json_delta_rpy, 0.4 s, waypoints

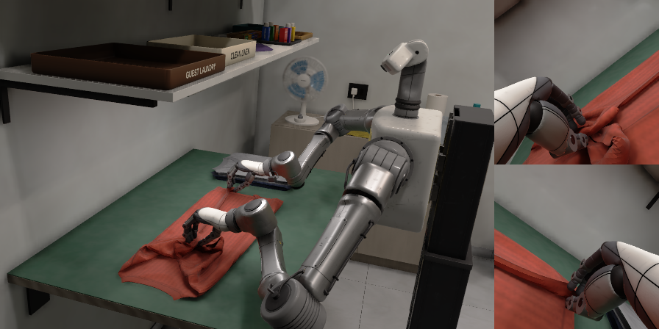R 628 -225 35, 50 0 -87, 87 0 50, 9, tips 16 38 134, 25 63 135, 7 63 135, -11 64 131. L 547 228 50, 47 -4 -88, -88 6 -47, 13, tips 16 -36 134, 25 -65 135, 6 -65 135, -11 -65 131. Base. Camera -5 1339 720, 33 -88 -33, -93 -37 6

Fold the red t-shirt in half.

{"right": {"position": {"x": -6.7, "y": -0.6, "z": 8.6}, "grip": 0.17, "thumb": {"thumb_x": -0.6, "thumb_y": -2.9, "thumb_z": 0.0}, "index": {"index_x": 0.0, "index_y": 3.2, "index_z": 0.0}, "middle": {"middle_x": 0.0, "middle_y": 3.3, "middle_z": 0.4}, "ring": {"ring_x": 0.0, "ring_y": 3.1, "ring_z": 0.0}}, "left": {"position": {"x": -6.7, "y": 0.2, "z": 8.4}, "grip": 0.20, "thumb": {"thumb_x": -0.6, "thumb_y": 3.2, "thumb_z": 0.0}, "index": {"index_x": 0.0, "index_y": -3.1, "index_z": 0.0}, "middle": {"middle_x": 0.0, "middle_y": -4.2, "middle_z": 0.0}, "ring": {"ring_x": -0.5, "ring_y": -3.4, "ring_z": 0.0}}, "base": {"forward": -0.2, "left": 0.0, "turn_left": 0.0}}
